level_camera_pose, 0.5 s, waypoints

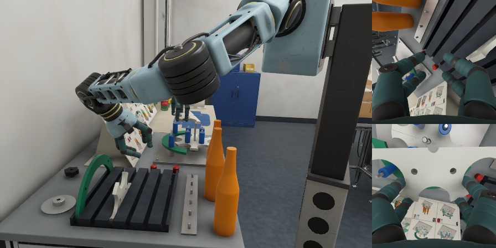R -16 275 1051, -1 100 -1, 22 0 -97, 84, tips 19 -50 131, 19 50 131, -19 44 132, -19 -45 132. L -125 294 726, 48 82 32, -70 58 -41, 28, tips 18 22 131, 19 -22 131, -19 -22 131, -19 22 131. Base. Camera 426, 1 29 96, 100 -4 0
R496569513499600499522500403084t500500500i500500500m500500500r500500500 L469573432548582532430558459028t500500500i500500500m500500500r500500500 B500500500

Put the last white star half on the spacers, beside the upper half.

R498571521499600500495499400070t499516501i502476500m502489501r502510501 L462577423529595511407531478028m500499500r500501499
